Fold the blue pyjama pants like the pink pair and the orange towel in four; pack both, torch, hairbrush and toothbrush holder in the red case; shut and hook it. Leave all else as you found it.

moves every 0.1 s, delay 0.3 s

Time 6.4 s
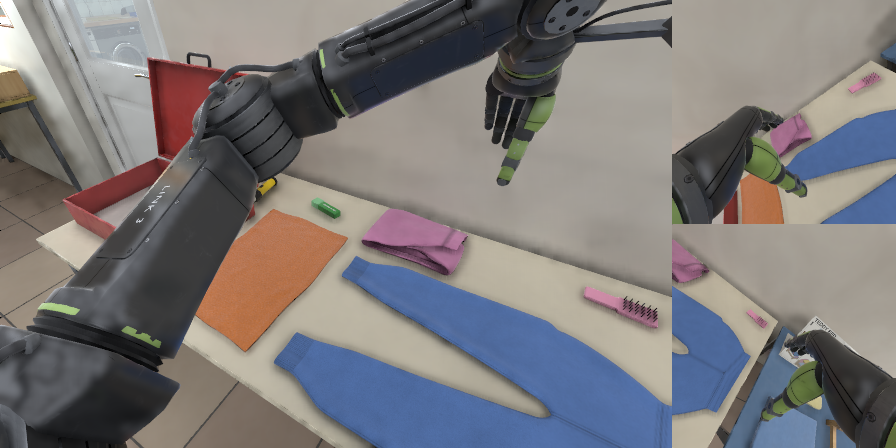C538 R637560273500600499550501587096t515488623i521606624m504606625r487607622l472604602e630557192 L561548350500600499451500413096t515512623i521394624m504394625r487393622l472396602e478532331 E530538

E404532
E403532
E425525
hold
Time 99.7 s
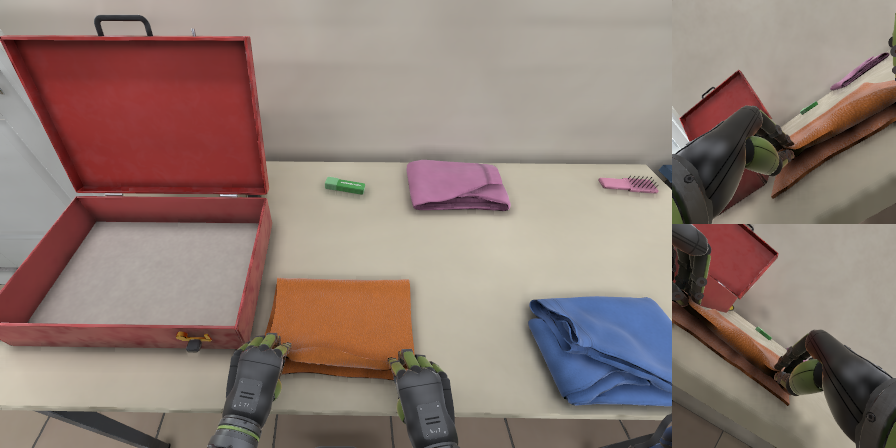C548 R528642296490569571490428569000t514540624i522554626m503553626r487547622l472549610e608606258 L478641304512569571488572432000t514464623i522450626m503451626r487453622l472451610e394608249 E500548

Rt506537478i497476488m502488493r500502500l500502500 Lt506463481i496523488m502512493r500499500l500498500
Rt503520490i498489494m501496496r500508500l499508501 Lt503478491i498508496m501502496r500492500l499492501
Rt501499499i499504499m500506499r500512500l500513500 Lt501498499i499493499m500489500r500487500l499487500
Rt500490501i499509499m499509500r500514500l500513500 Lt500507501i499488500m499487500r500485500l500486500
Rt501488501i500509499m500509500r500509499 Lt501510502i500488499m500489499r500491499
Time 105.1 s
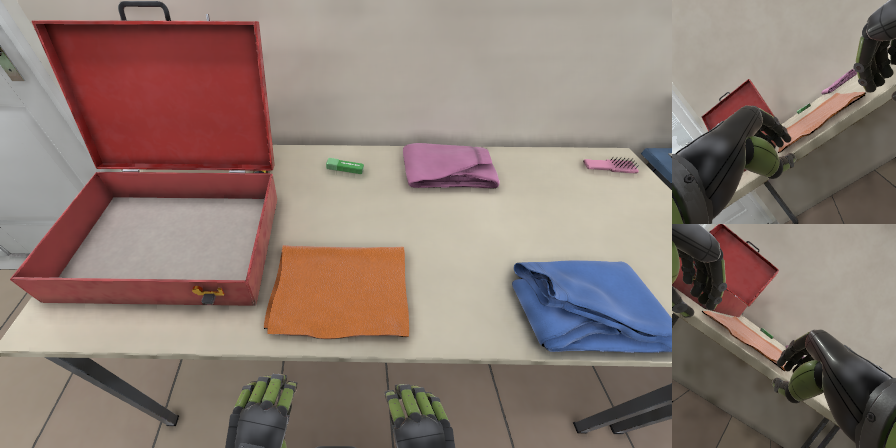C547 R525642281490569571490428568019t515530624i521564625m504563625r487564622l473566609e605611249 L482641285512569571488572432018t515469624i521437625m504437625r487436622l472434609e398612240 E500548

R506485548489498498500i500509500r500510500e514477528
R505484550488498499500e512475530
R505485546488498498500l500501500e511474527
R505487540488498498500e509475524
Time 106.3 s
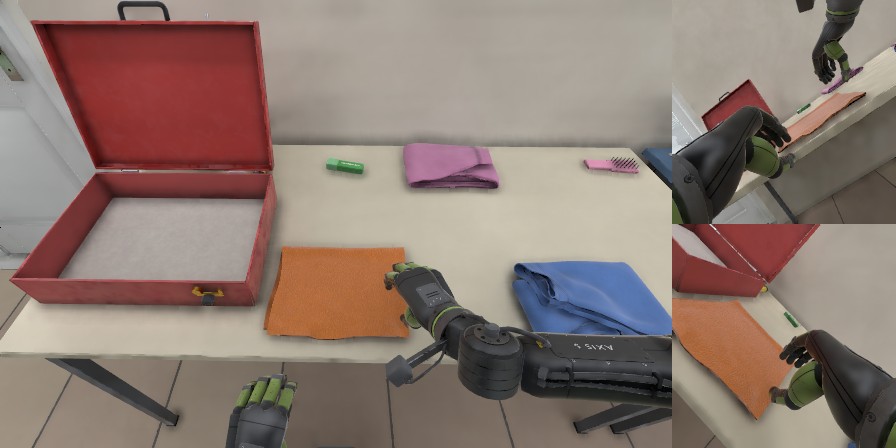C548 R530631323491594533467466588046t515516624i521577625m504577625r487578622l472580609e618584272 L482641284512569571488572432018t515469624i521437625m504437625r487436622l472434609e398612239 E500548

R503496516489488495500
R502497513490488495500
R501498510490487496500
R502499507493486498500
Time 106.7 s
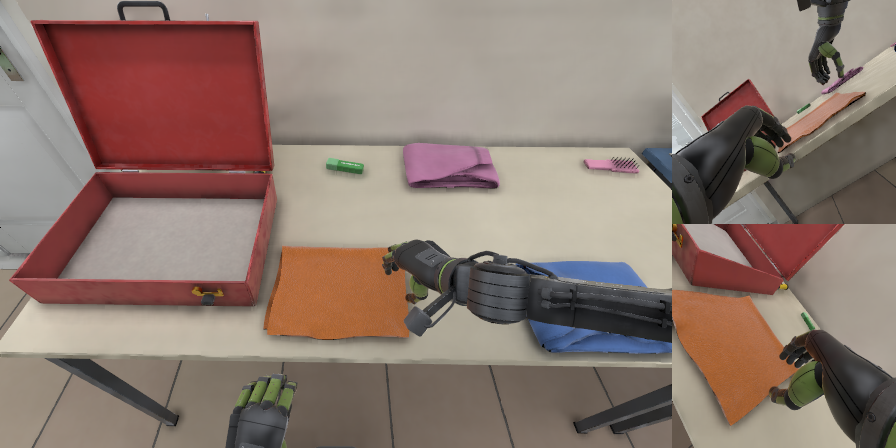C548 R532629331493598517449482584046t515516624i521577625m504577625r487578622l472580609e620572277 L482641284512569571488572432018t515469624i521437625m504437625r487436622l472434609e397612239 E500548

R502499505497485499500e499483506
R502500504500484500500
R501501504501483501500
R502503503501483502500
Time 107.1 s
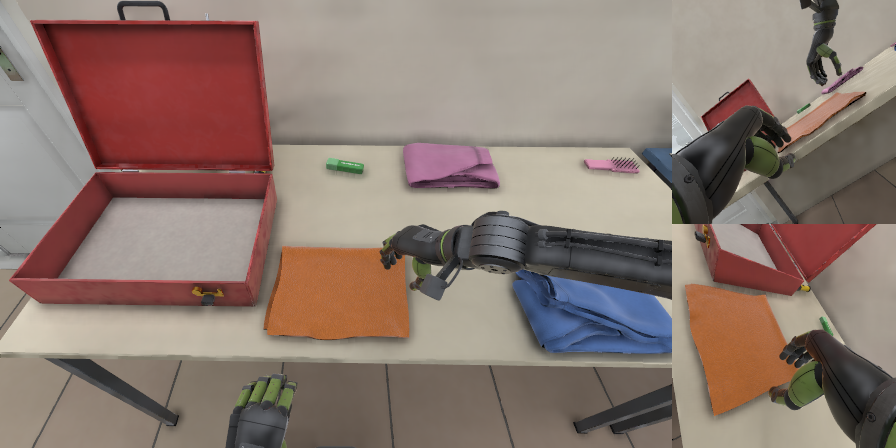C548 R533629334496600504433494574046t515516624i521577625m504577625r487578622l472580609e618564282 L482641284512569571488572432018t515469624i521437625m504437625r487436622l472434609e398612239 E500548

R502503503501484501500
R502504503501484501500
R501504503500483501500
R501506503500483501500
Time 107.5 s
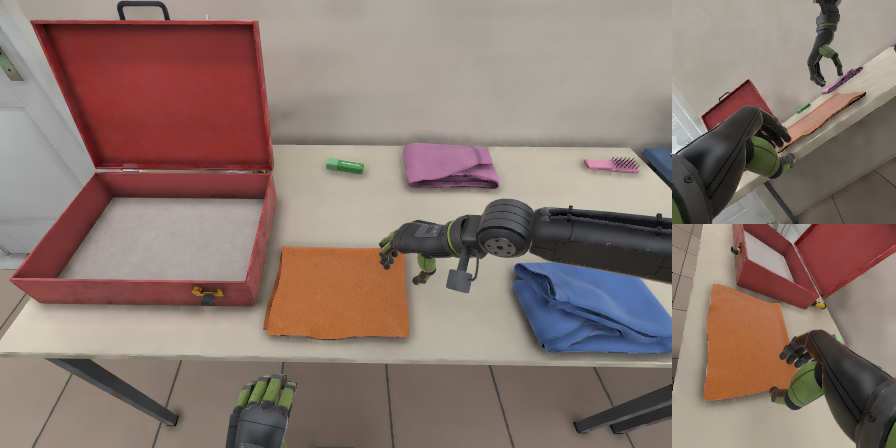C548 R534630336494600504418493557046t515516624i521577625m504577625r487578622l472580609e618559284 L482641284512569571488572432018t515469624i521437625m504437625r487436622l472434609e397612239 E500548

R501506502501483501500
R501508501501483501500
R501508501501483501500
R500507500501485502500
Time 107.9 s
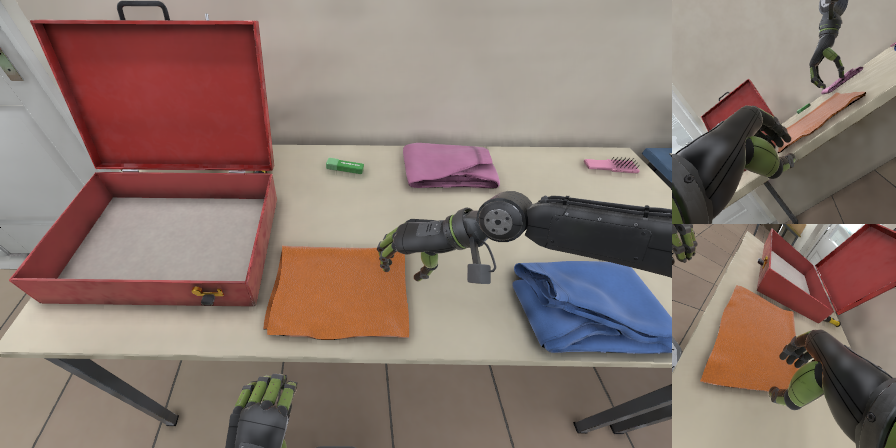C548 R534632338492600502407491536046t515516624i521577625m504577625r487578622l472580609e616560285 L482641284512569571488572432018t515469624i521437625m504437625r487436622l472434609e397612239 E500548

R499506500501487501500
R500505500501490501500
R500504499500493501500e495501505
R500502499500497500500e498500502
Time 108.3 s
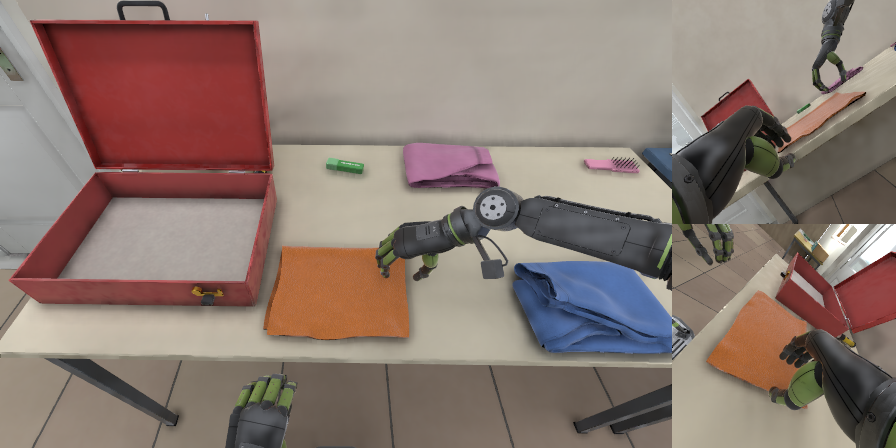C548 R535635338489599501401489512046t515516624i521577625m504577625r487578622l472580609e613567287 L482641284512569571488572432018t515469624i521437625m504437625r487436622l472434609e397612239 E500548

Re499500501
hold
hold
R499502498
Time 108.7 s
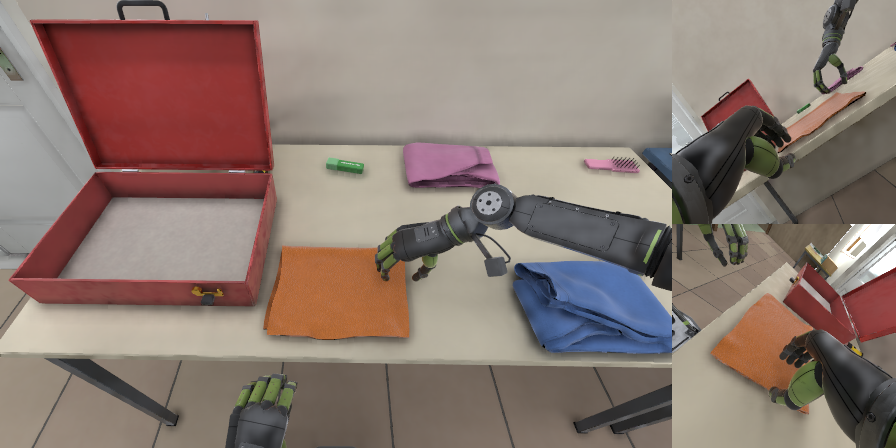C548 R535637339488599500401488502046t515516624i521577625m504577625r487578622l472580609e611568288 L482641284512569571488572432018t515469624i521437625m504437625r487436622l472434609e397612239 E500548

R499506496
R499510495
R498512495
R498511495
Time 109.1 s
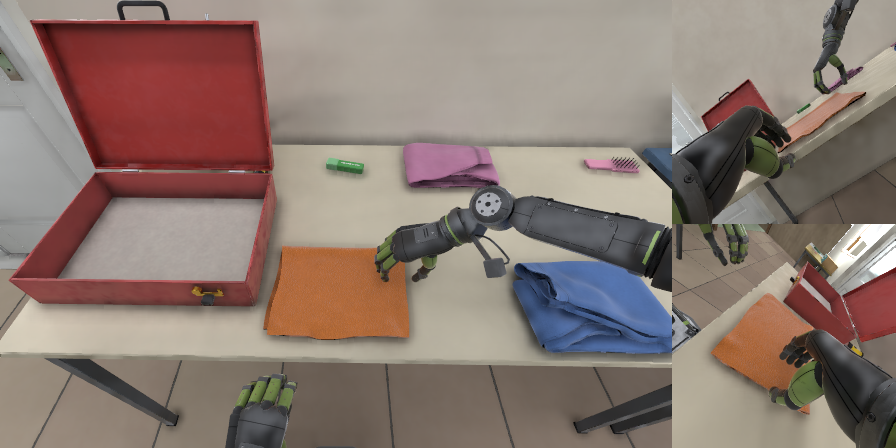C548 R534638338488599500401488502046t515516624i521577625m504577625r487578622l472580609e611568288 L482641284512569571488572432018t515469624i521437625m504437625r487436622l472434609e397612239 E500548

R499510495
R499507497
R499505498
hold
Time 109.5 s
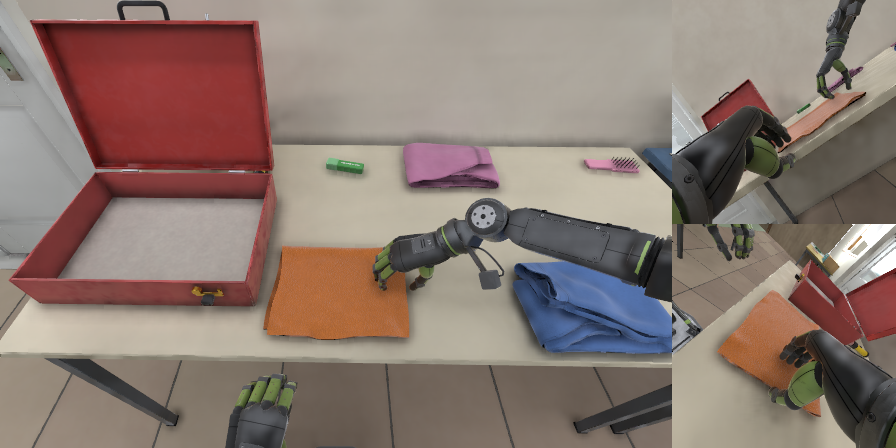C548 R534643336488599500401488502046t515516624i521577625m504577625r487578622l472580609e611571288 L482641284512569571488572432018t515469624i521437625m504437625r487436622l472434609e397612239 E500548

hold
hold
hold
hold
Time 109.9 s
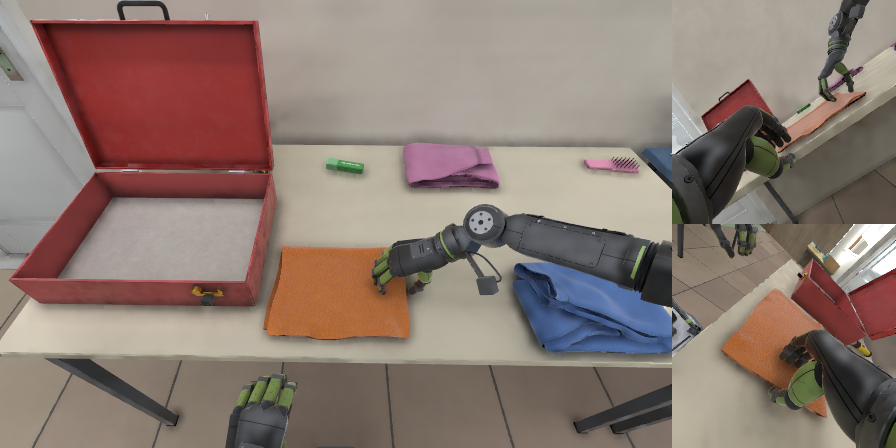C548 R534646336488599500401488502046t515516624i521577625m504577625r487578622l472580609e610573288 L482641284512569571488572432018t515469624i521437625m504437625r487436622l472434609e397612239 E500548

R500498499
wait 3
R499500499
R499502499
R499503499
R500503499
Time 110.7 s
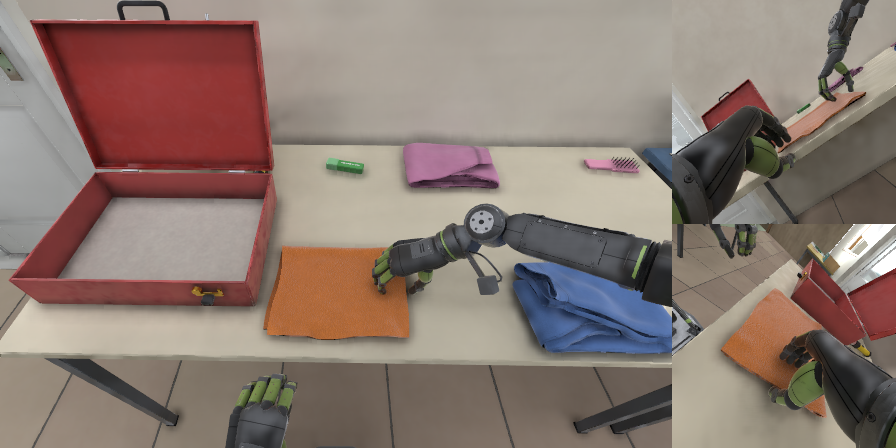C548 R534645336488599500401488502046t515516624i521577625m504577625r487578622l472580609e611572287 L482641284512569571488572432018t515469624i521437625m504437625r487436622l472434609e397612239 E500548

R500502500
R499503500
R499503499
Rt499501501
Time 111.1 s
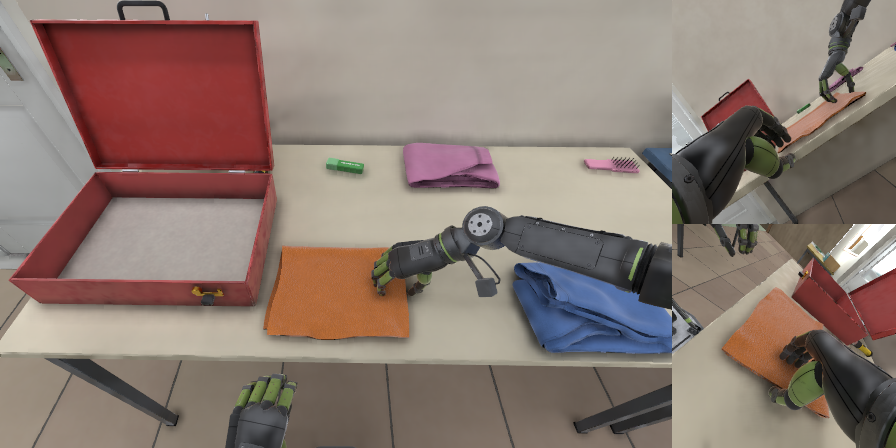C548 R534647336488599500401488502046t515516624i521577625m504577625r487578622l472580609e610573288 L482641284512569571488572432018t515469624i521437625m504437625r487436622l472434609e397612239 E500548

hold
hold
R500504499t499502500
hold
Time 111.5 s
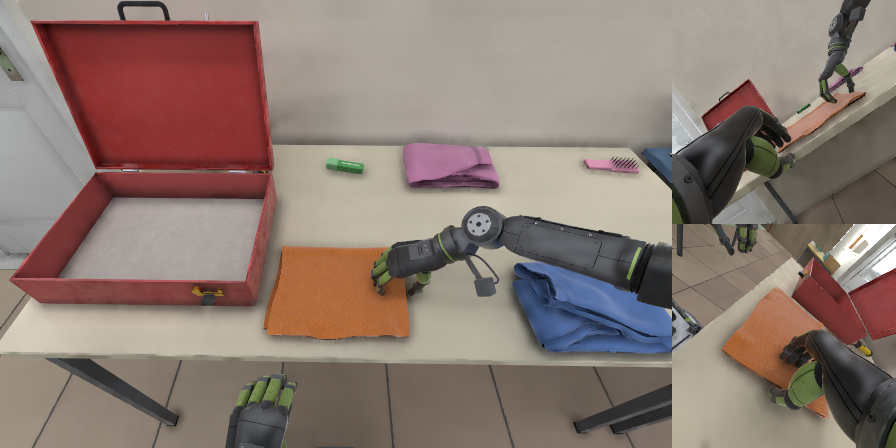C548 R533647336488599500401488502047t515515624i521577625m504577625r487578622l472580609e610573288 L482641285512569571488572432018t515469624i521437625m504437625r487436622l472434609e397612239 E500548

hold
Rt500506500i500495500m500495500r500495500l500495500
R498504499
Ri500495500m500495500r500494500l500495500
R497503498t500506500i500495500m500495500r500494500l500495500
R497503498m500495500r500494500l500495500
R497503499t500506500i500495500m500495500r500494500l500495500
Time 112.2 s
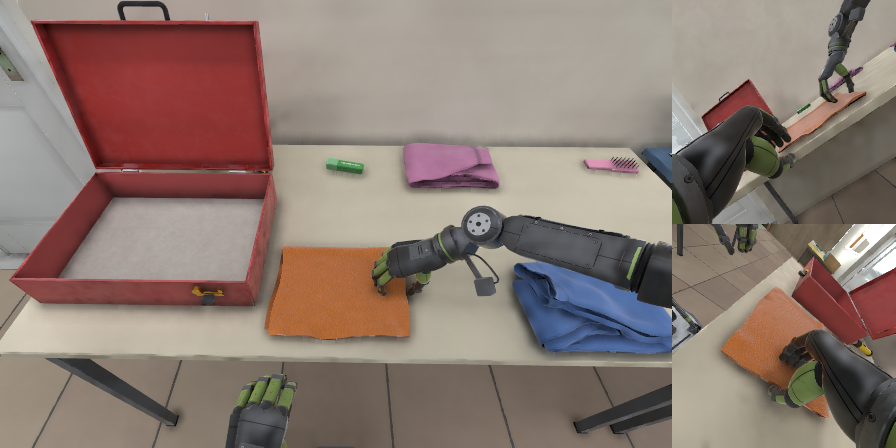C548 R533647336488599500401488502042t515517625i521574625m504574625r487574622l472576609e610573288 L482641285512569571488572432018t515469624i521437625m504437625r487436622l472434609e397612239 E500548

R498504499t500506500i500495500m500494500r500494500l500495500
R498504498t500507500i500495500m500494500r500494500l500495500
R497503498t500507500i500495500m500494500r500494500l500495500
Rt500508499i500495500m500494499r500494500l500495500
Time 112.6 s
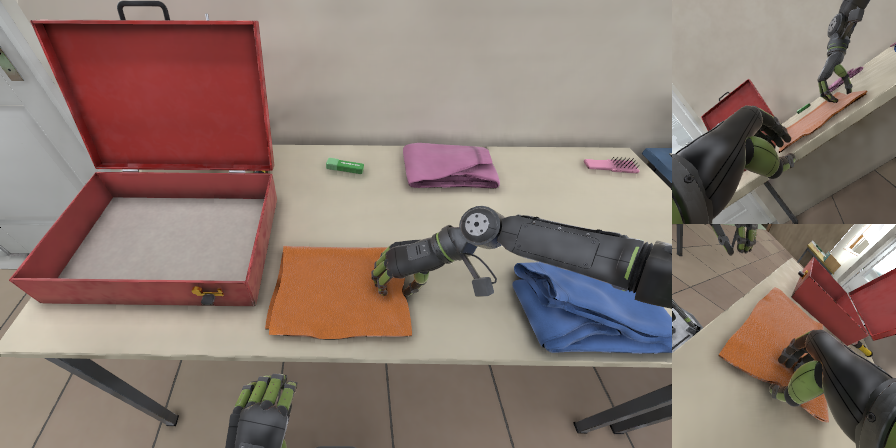C548 R532647336488599500401488502033t515521625i521569625m504569626r487567622l472570609e609573288 L482641284512569571488572432018t515469624i521437625m504437625r487436622l472434609e397612239 E500548

R498504498t500508499i500495500m500494499r500494500l500495500
R498504498t499507500i500494500m500494500r500494500l500495500
R498503498t499506500i500494500m500495500r500494499l500495500
R498504499t499506500i500494500m500494500r500493499l500495500
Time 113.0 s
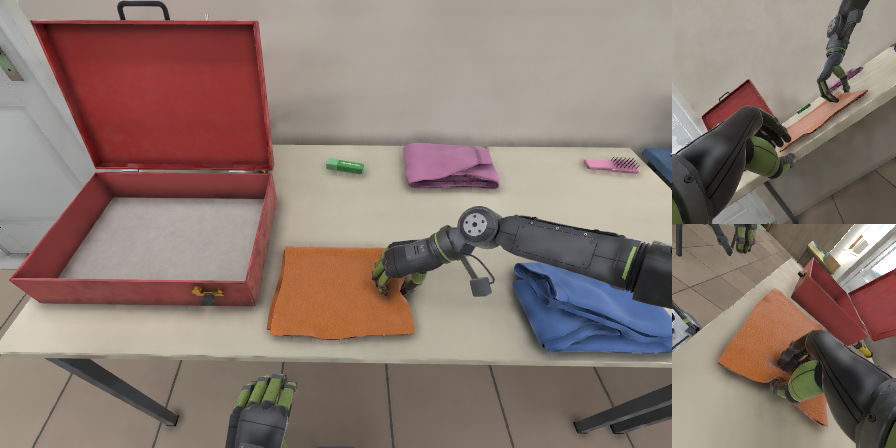C548 R532647336488599500401488502021t516527625i521563626m504563626r487560622l472563609e609573289 L482641284512569571488572432018t515469624i521437625m504437625r487436622l472434609e398612239 E500548

Rt499508499i500493499m500494499r500494500l501495500
R500504498t500508499i500493499m500495500r500495500l501495500
R500505498t500508499i500493499m500494500l500495500
R500505499t501512497i500494498m500497499r501499499l500496500
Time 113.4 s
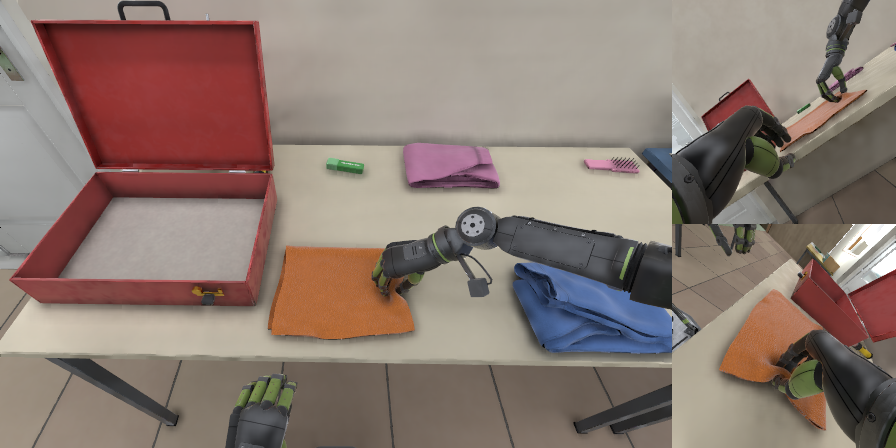C548 R531647336487599501401487502011t515532625i521558626m504558626r487553622l472558609e609574289 L482641284512569571488572432018t515469624i521437625m504437625r487436622l472434609e398612239 E500548

R500505499t503530488i499485494m501492496r501498500l500497500
Rt506545477i498477489m501488494
R501504498t506548472i498474487m501487493
Rl500499500
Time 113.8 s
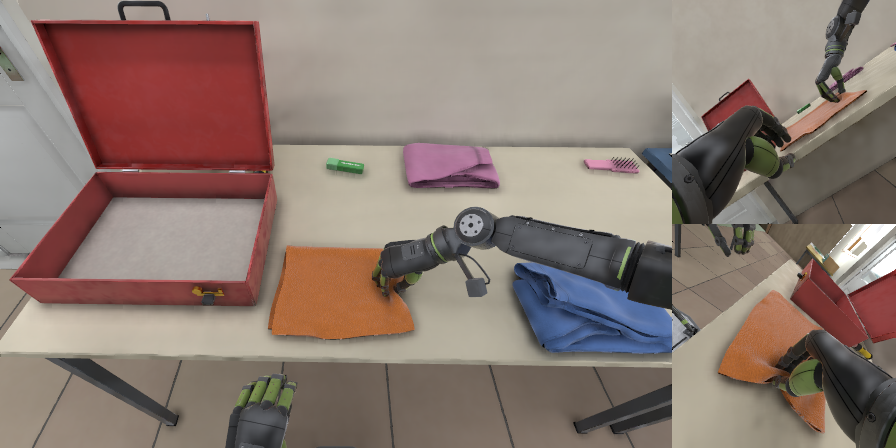C548 R530647336487599501401487502005t515533626i521554626m504553626r487548622l472552609e608574289 L482641285512569571488572432018t515469624i521437625m504437625r487436622l472434609e398612239 E500548

hold
hold
R503499500
R506498499i498472487m503487494
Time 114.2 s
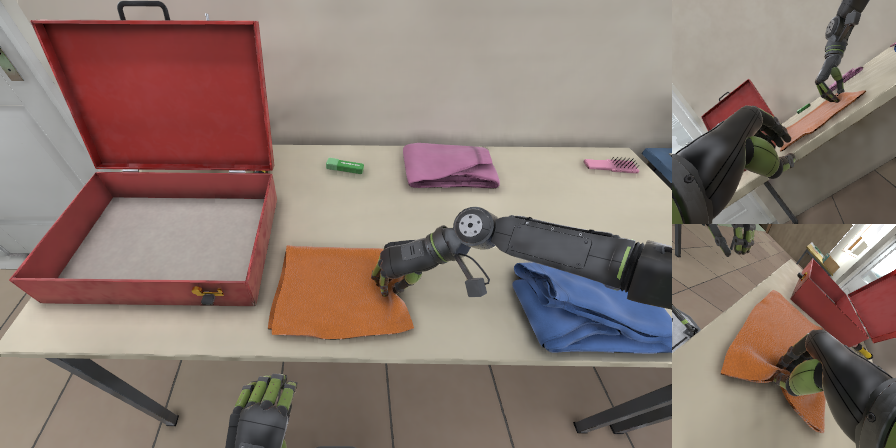C548 R530647336487599501401487502001t515537625i520554626m502553625r488547622l472549609e608574289 L482641284512569571488572432018t515469624i521437625m504437625r487436622l472434609e398612239 E500548

R510497499500500499500t507546473i498472486
R513495499m502486493
R515494499
R515494499
R515495499
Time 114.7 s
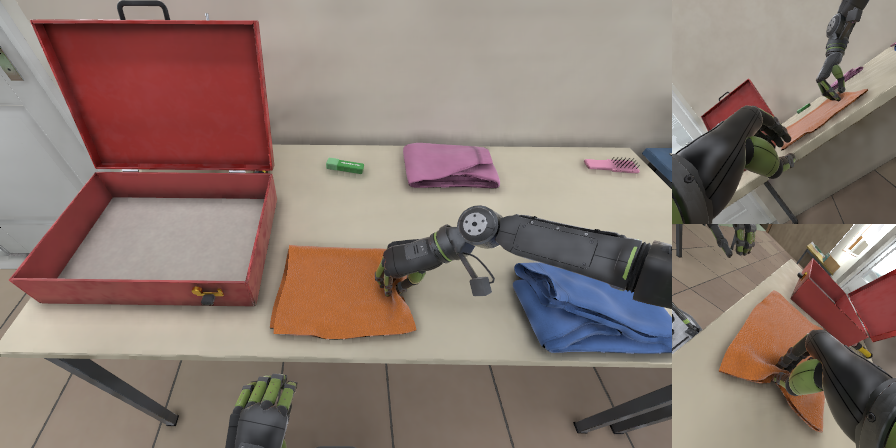C548 R532646336488599500401488502001t516538625i521555627m506553626r488547622l472549609e610573288 L482641284512569571488572432018t515469624i521437625m504437625r487436622l472434609e398612239 E500548

R515495499
R516496499
R516497499
R515498499
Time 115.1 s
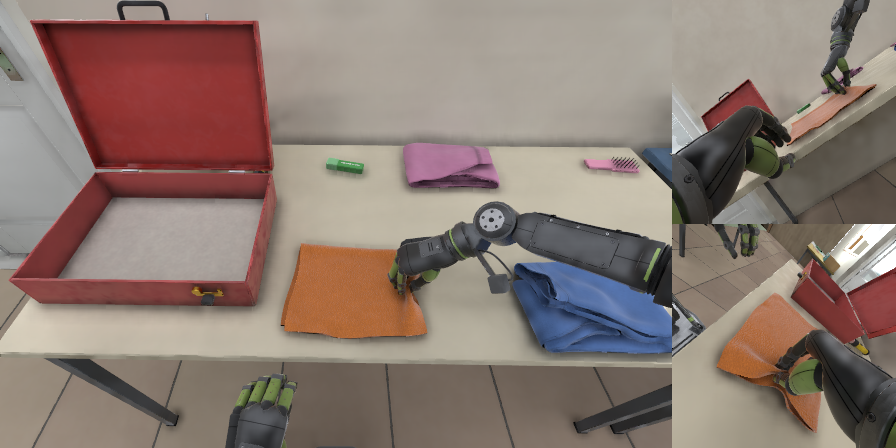C548 R537644336488599500401488501001t517538625i522554627m509553626r488547622l472549609e613572285 L482641284512569571488572432018t515469624i521437625m504437625r487436622l472434609e397612239 E500548

R514498499
R511498499e503495499
R507499499e502495500
R504499500500500499500e500499501
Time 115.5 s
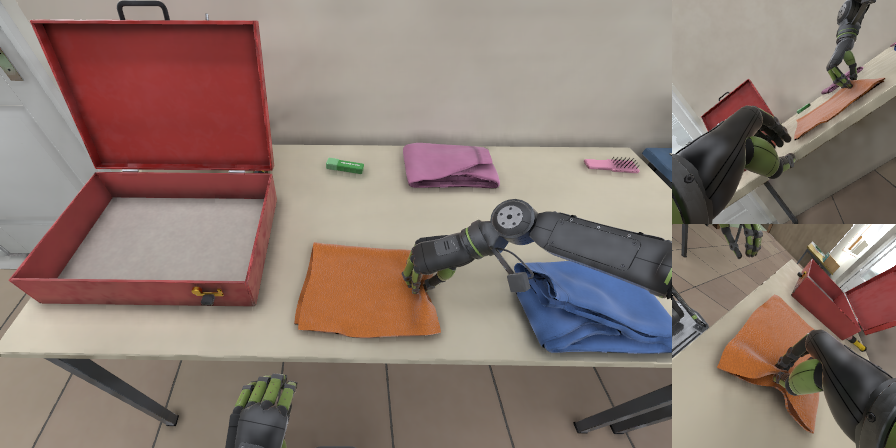C548 R544643336488599500401488501001t517538625i522554627m509553626r488547622l472549609e616571282 L482641284512569571488572432018t515469624i521437625m504437625r487436622l472434609e397612239 E500548

hold
hold
R499499499
hold
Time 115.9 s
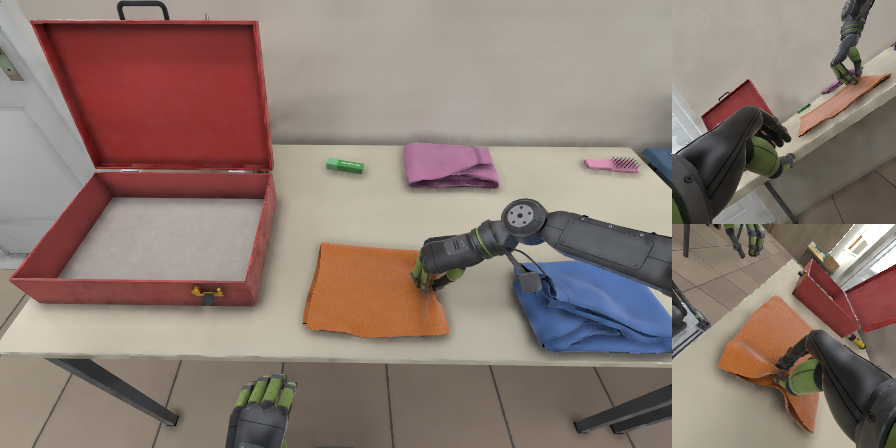C548 R549643335489599500401489501001t517538625i522554627m509553626r488547622l472549609e617570281 L482641284512569571488572432018t515469624i521437625m504437625r487436622l472434609e397612239 E500548

hold
R499498499
R498494499500500499500
R497489500500500497500
R494484500500500496500
R491480499500500494500
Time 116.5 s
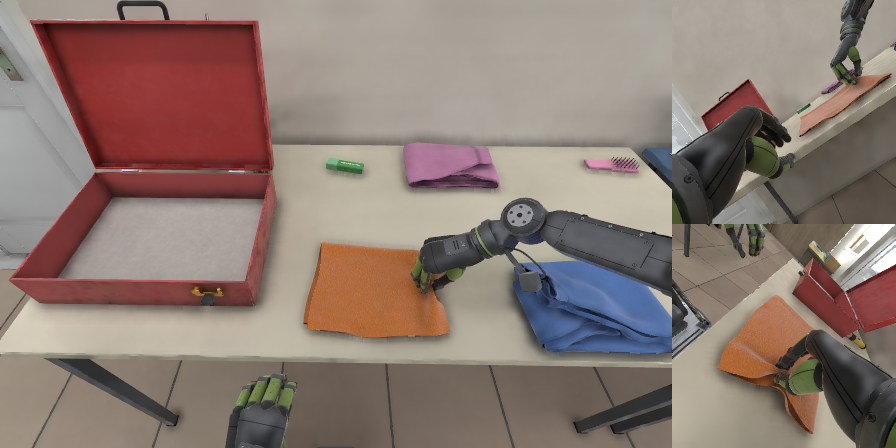C548 R549642335489599500401489501001t517538625i522554627m509553626r488547622l472549609e617570281 L482641284512569571488572432018t515469624i521437625m504437625r487436622l472434609e397612239 E500548

R489479499500500493500
R488480500500499494500
R487483500499499494500
R486486499499500493500
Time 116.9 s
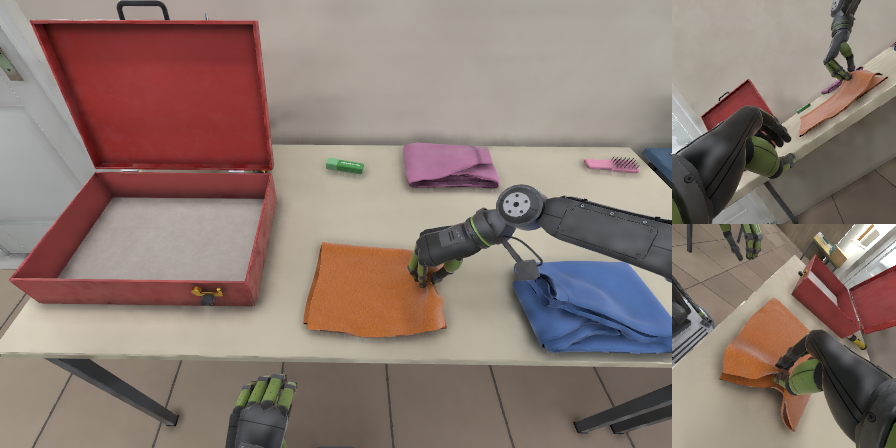C548 R547637335495600500400495501001t517538625i522554627m509553626r488547622l472549609e617566283 L482641284512569571488572432018t515469624i521437625m504437625r487436622l472434609e397612239 E500548

R485487500500500493500
R484488499500500493500e488487514
R482488499500500493500e486487515
R480489500500500493500e484489516
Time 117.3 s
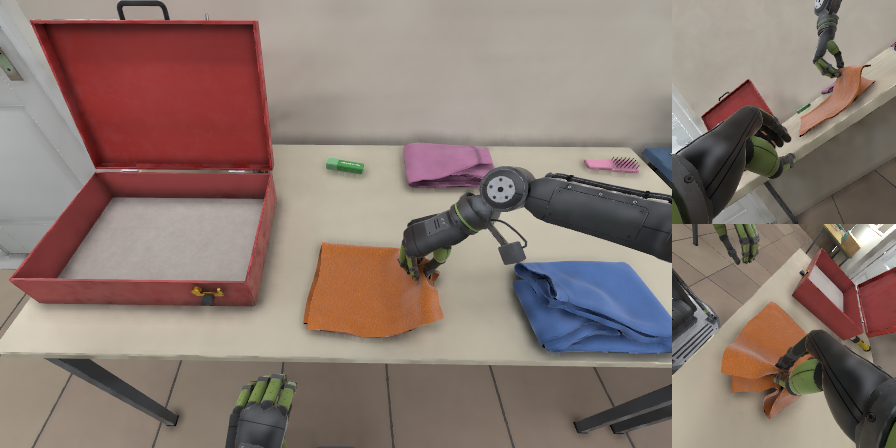C548 R541629336506600499400506501001t517538625i522554627m509553626r488547622l472549609e614561287 L482641284512569571488572432018t515469624i521437625m504437625r487436622l472434609e397612239 E500548

R479491499500500493500e483489516
R478492499500500493500
R479493500500500493500
R481495499500500494500
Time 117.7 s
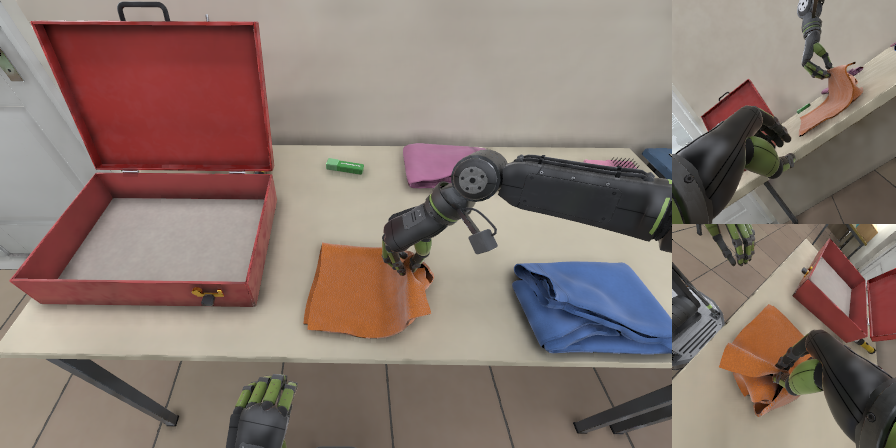C548 R535626336515599499401515501001t517538625i522554627m509553626r488547622l472549609e608557293 L482641284512569571488572432018t515469624i521437625m504437625r487436622l472434609e398612239 E500548

R485497499500500496500
R490498499500500498500
R495498499501500499500
R499498499
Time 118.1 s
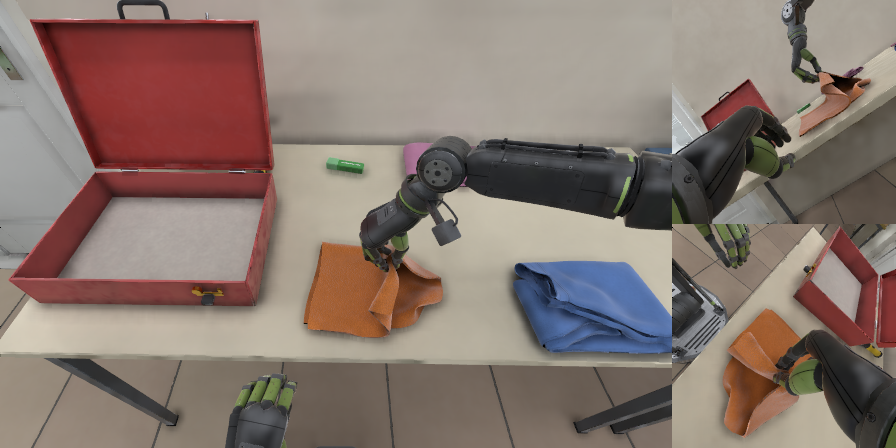C548 R526622336526597499403526501001t517537625i522554627m509553626r488547622l472549609e600552300 L482641284512569571488572432018t515469624i521437625m504437625r487436622l472434609e398612239 E500548

hold
hold
hold
hold
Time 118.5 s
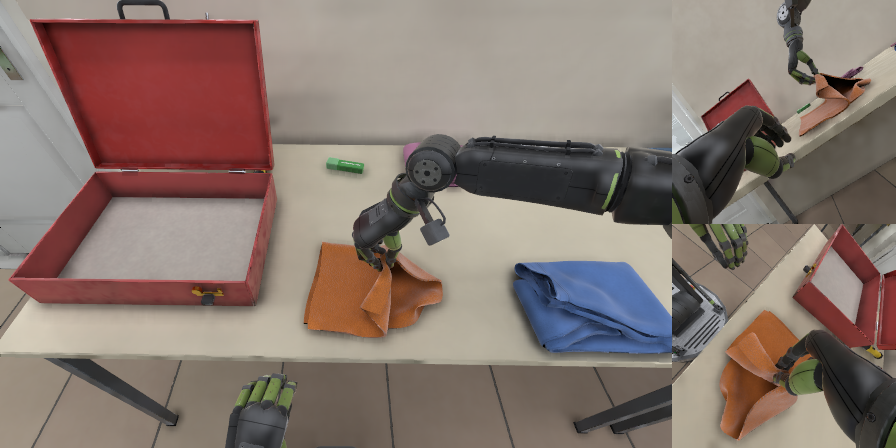C548 R524622336527596500404527501001t517537625i522554627m509553626r488547622l472549609e597552302 L482641284512569571488572432018t515469624i521437625m504437625r487436622l472434609e398612239 E500548

hold
R505500499500500501500
R510501499500500503500
R515502499500500506500
R519503499500500508500
R520505499500500508500
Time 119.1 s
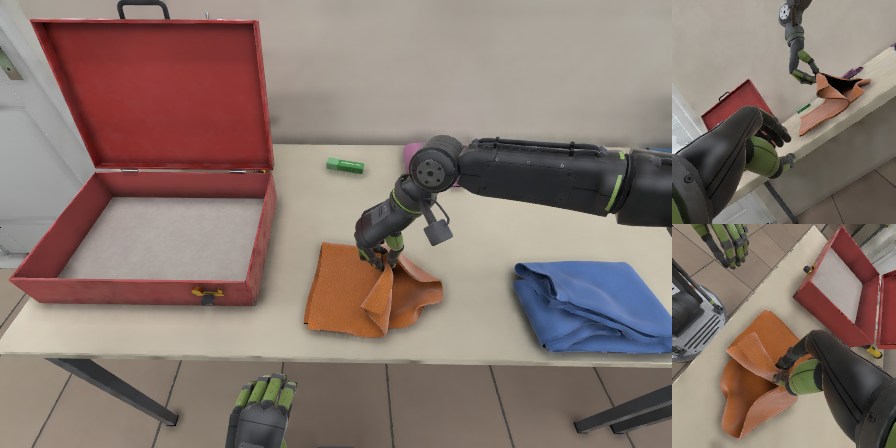C548 R525622336526597500403526501001t517537625i522554627m509553626r488547622l472549609e598552301 L482641284512569571488572432018t515469624i521437625m504437625r487436622l472434609e398612239 E500548

R519506499500500508500
R518507499500500508500e517508484
R518507499500500508500e516508484
R516508499500500507500e514509485
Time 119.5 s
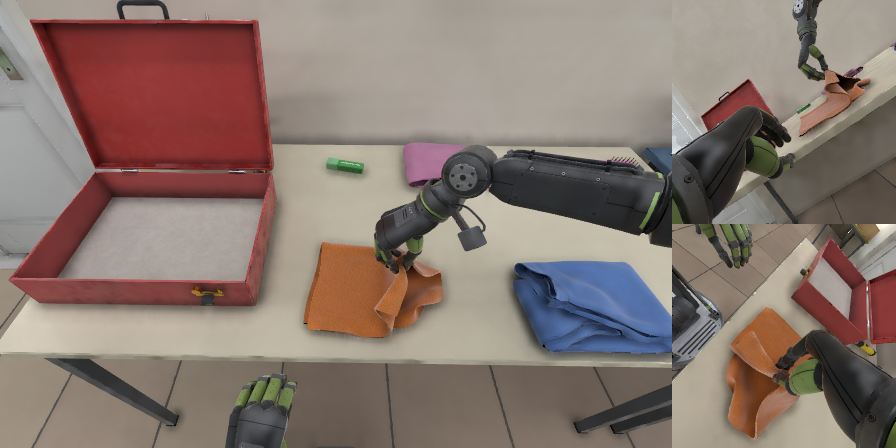C548 R532624336515599499401515501001t517538625i522554627m509553626r488547622l472549609e606556295 L482641284512569571488572432018t515469624i521437625m504437625r487436622l472434609e397612239 E500548

R516511498500500507500e512511486
R515511499501500507500
R514512500500500506500
R513514499500500506500
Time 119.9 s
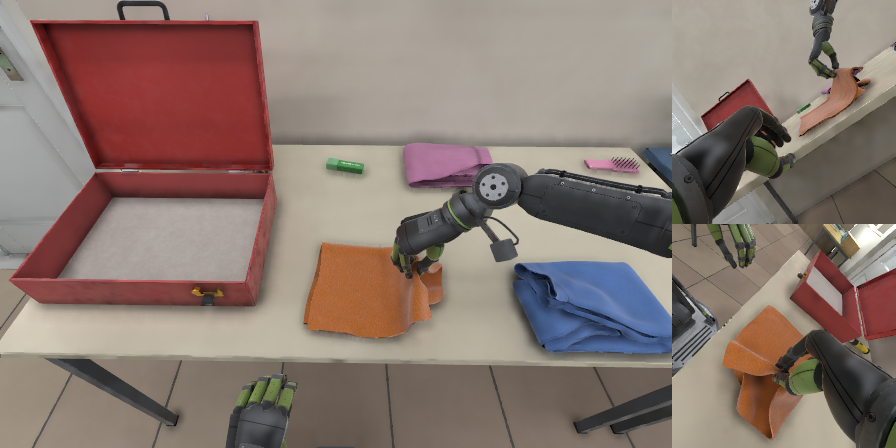C548 R539629336503600499400503501001t517538625i522554627m509553626r488547622l472549609e613560289 L482641284512569571488572432018t515469624i521437625m504437625r487436622l472434609e397612239 E500548

R513514499500500507500
R512515499500500506500
R511514500500500504500
R509513499500500503500
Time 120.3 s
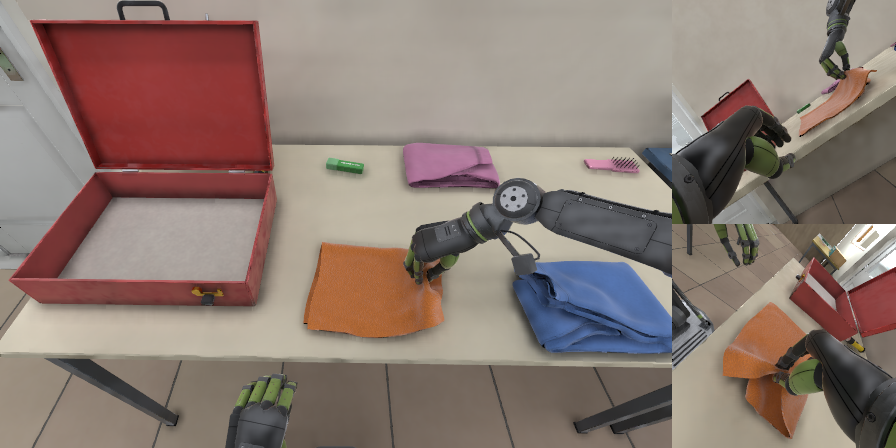C548 R545635335493600500400493501001t517538625i522554627m509554626r488547622l472549609e616565284 L482641284512569571488572432018t515469624i521437625m504437625r487436622l472434609e397612239 E500548

R508511499501500503500
R505509499
R503506499500500501500
hold
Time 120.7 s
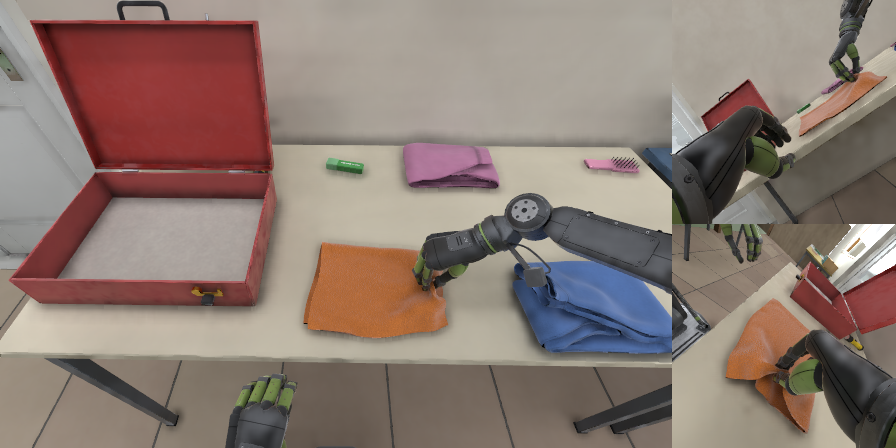C548 R549640336487599499401487501001t517538625i522554627m509554626r488547622l472549609e618570280 L482641284512569571488572432018t515469624i521437625m504437625r487436622l472434609e397612239 E500548

hold
hold
hold
R499500500t505544474i497473486r500501500l500501500
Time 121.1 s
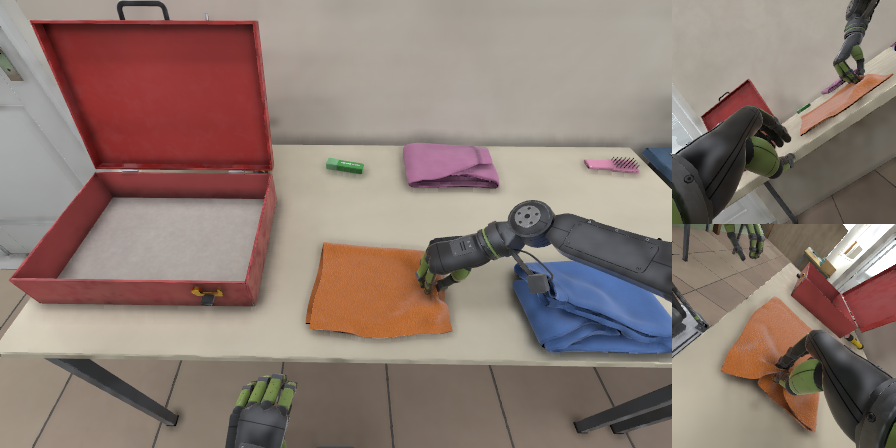C548 R551643335485599500401485501001t517538625i522554627m509554626r488547622l472549609e618572279 L482641284512569571488572432018t515469624i521437625m504437625r487436622l472434609e397612239 E500548

R499500500500500499500t502530485i498484493m496494496r499509501l498507501
R498500500t499500497i500508499m495512499r498525502l497520502
R498499500500500499500t498476500i501524499m496525500r499530500l500531500
R498500499500500498500t499471500i500522499m498521499r501521499
Rt499474501i499520499m499517500l502514498
R498499500500500499500t500490499i499508499m500507499r501506499l502506499
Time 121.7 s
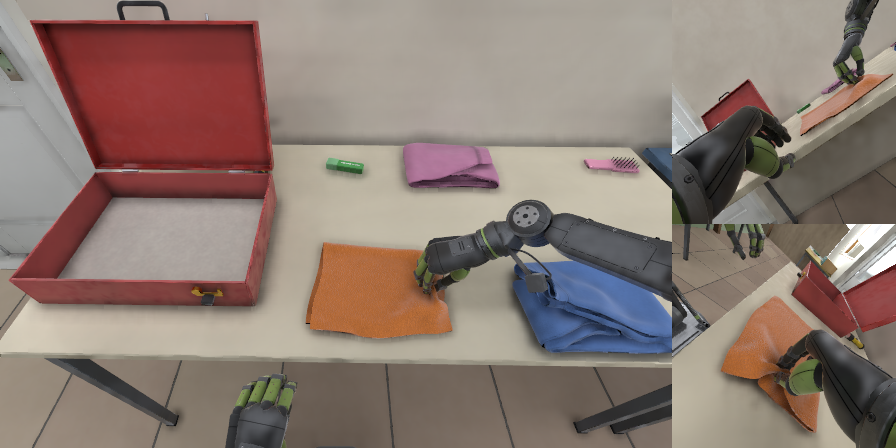C548 R550644336486599500401486501003t516539624i521557627m506557626r487557623l470557611e617572280 L482641284512569571488572432018t515469624i521437625m504437625r487436622l472434609e397612239 E500548

R499499501500501499500t500499500m500503500
R499500500500501498500
R499500499
R498500500501500499500
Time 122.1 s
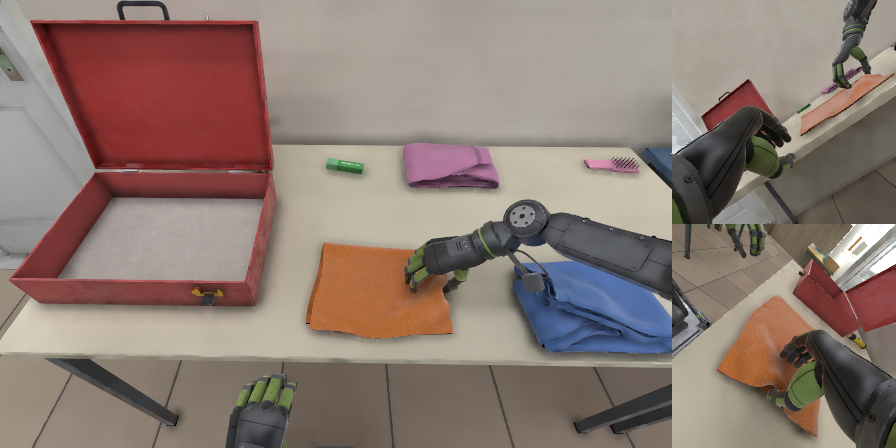C548 R550644336488599500401488501055t515511624i521581625m504581625r488579622l472582609e617572280 L482641284512569571488572432018t515469624i521437625m504437625r487436622l472434609e397612239 E500548

R498500500501500499500
R498499500500500498500
R498499499
R498499499500499499500
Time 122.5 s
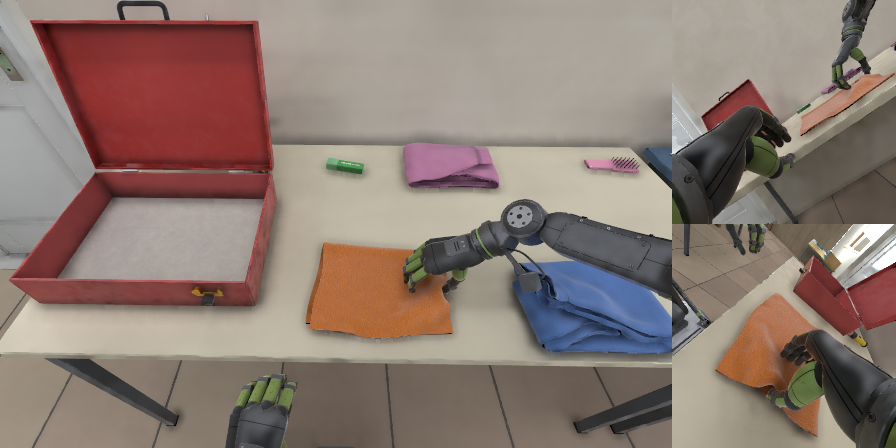C548 R550644336490599500401490502054t515512624i521582625m504582625r488582622l473584609e617571281 L482641284512569571488572432018t515469624i521437625m504437625r487436622l472434609e397612239 E500548

R498500499500499499500e498496504
R498500500500500498500
hold
R498500500500500499500
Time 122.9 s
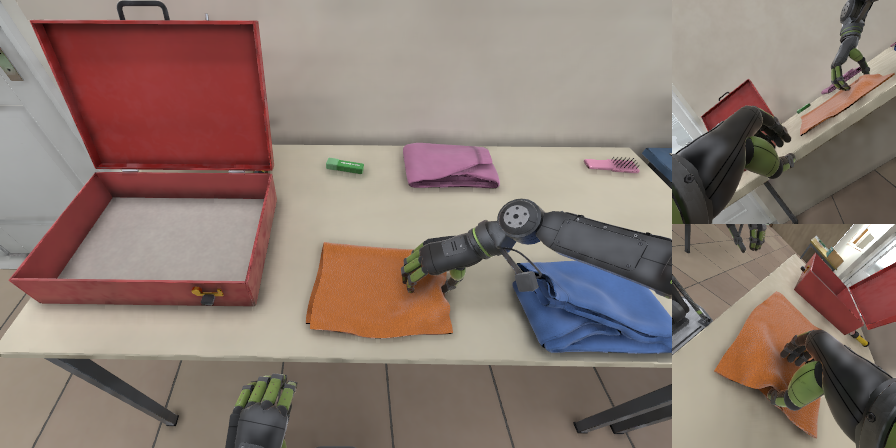C548 R549644336491600500400491502054t515512624i521582625m504582625r488582622l473584609e616571282 L482641284512569571488572432018t515469624i521437625m504437625r487436622l472434609e397612239 E500548

R499500500500500499500
hold
hold
R499499499
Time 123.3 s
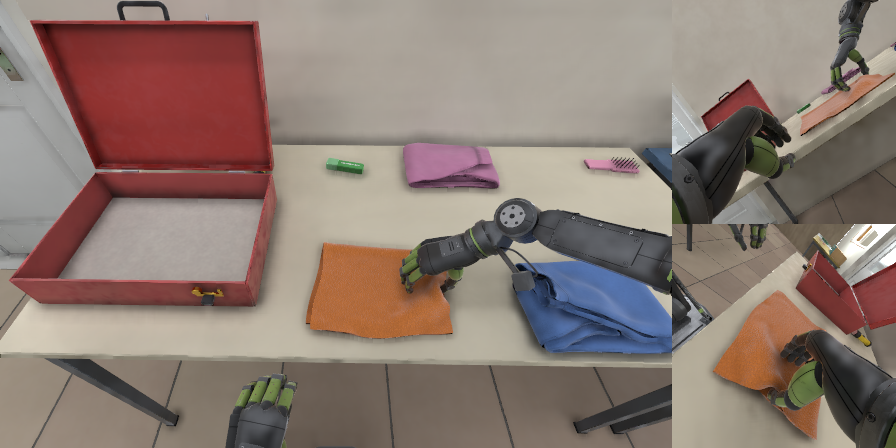C548 R549645336494600500400494501054t515512624i521582625m504582625r488582622l473584609e616570283 L482641284512569571488572432018t515469624i521437625m504437625r487436622l472434609e397612239 E500548

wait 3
R500500499
R500501499
R500503500
R499503500
R499503499
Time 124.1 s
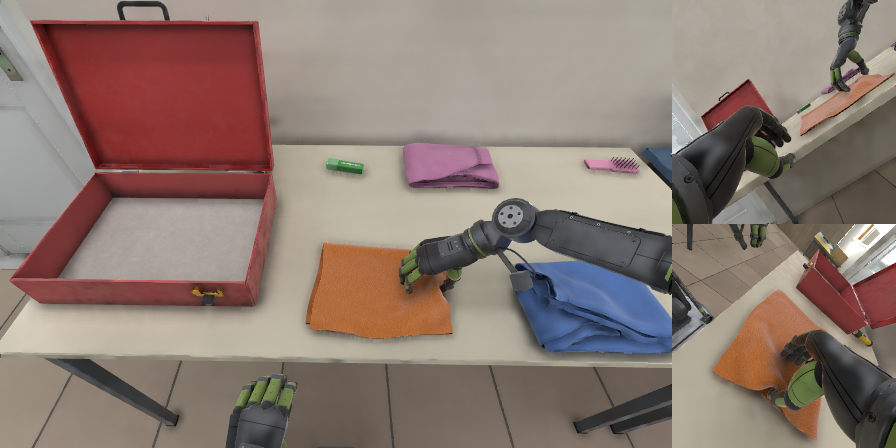C548 R548645336494600500400494501054t515512624i521582625m504582625r488582622l473584609e615570283 L482641284512569571488572432018t515469624i521437625m504437625r487436622l472434609e397612239 E500548

R499503499
R499504499
R500504499
hold
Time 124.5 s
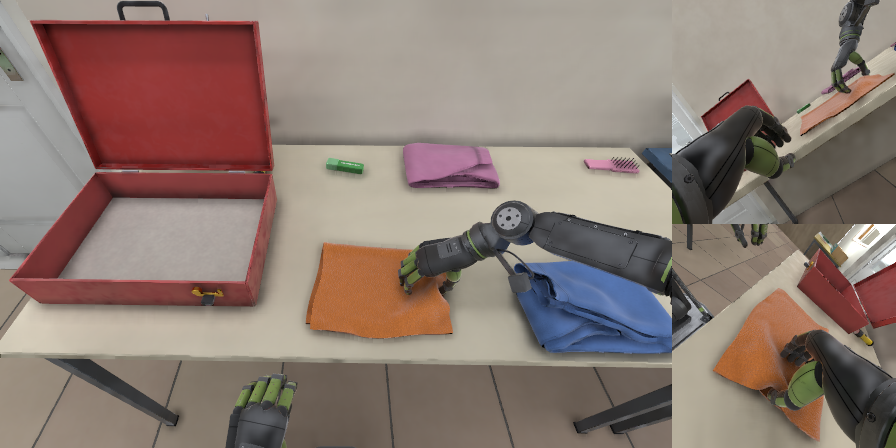C548 R548647336494600500400494501054t515512624i521582625m504581625r488582622l473584609e615571283 L482641284512569571488572432018t515469624i521437625m504437625r487436622l472434609e397612239 E500548

hold
Ri500500501
R500503499500500500500
hold
Rt501501500m500500501
